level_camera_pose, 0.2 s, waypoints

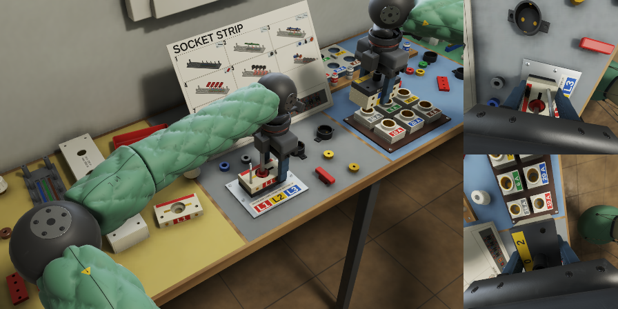R 305 589 854, 0 100 0, 54 0 -84, 56. L 62 709 736, 0 100 0, 54 0 -84, 56. Camera 747, -3 67 74, 100 5 0
R576647464500600500554500416056 L515677434500600500554500416056

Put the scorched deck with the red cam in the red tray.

R576647464500600500554500416046 L515675434500600500554500416046
